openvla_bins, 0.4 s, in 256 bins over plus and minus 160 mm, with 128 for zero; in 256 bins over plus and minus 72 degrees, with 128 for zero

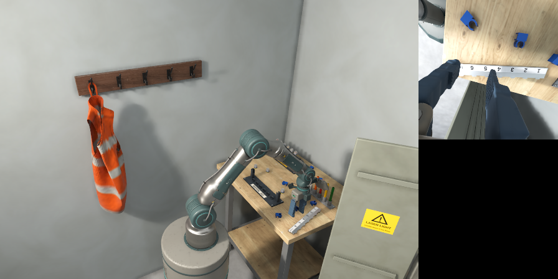R 498 388 1624, 4 89 45, 88 -25 40, 55. Base. Camera 1218, 0 -87 -49

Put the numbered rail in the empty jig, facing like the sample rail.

144 130 129 130 180 153 155 128 128 128
